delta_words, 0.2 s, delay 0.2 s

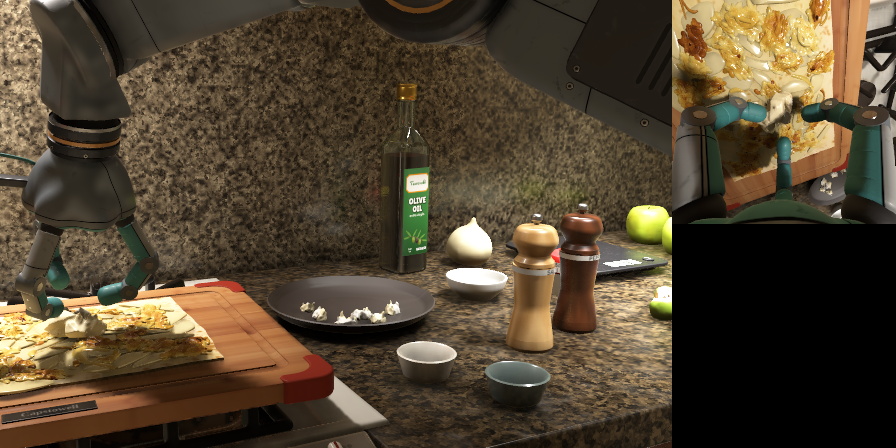R -243 219 700, -18 97 19, 30 -13 95, 42, tips 0 -29 133, 25 15 133, -25 14 132. Camera 1235, 0 20 98, 100 -1 0

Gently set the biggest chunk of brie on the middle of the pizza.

R right 14 up 34 near 10 tipaway 5 ccw 1 tipleft 14 open 1t500500500i500500500m499501501
